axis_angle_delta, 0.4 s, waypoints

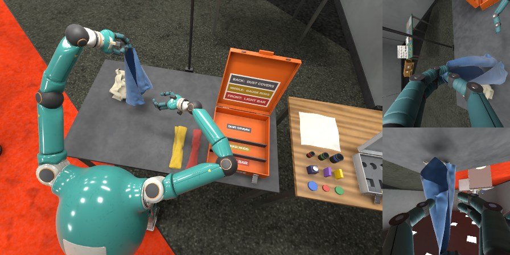R 553 -136 259, 35 85 -39, -92 38 1, 44, tips 0 -31 146, 12 30 147, -12 30 147. L 639 10 496, 65 -38 -66, -68 8 -73, 0, tips 0 1 145, 12 -2 146, -12 -6 147. Base. Camera -39 -367 1124, 46 3 -89, 17 -99 5

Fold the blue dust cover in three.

right position: 1.3 -1.1 -0.1; rotation: 0.18 -0.08 0.98 11.3; gripper: 4.3; thumb: 0.0 0.0 0.0; index: 0.0 0.0 0.0; middle: 0.0 -0.1 0.0
left position: -0.2 -1.9 0.1; rotation: 0.35 -0.34 -0.87 12.6; gripper: 0.1; thumb: 0.0 -2.8 -2.0; index: 0.0 2.0 -1.2; middle: 0.0 2.4 -1.3
base: 0.0 0.0 0.0
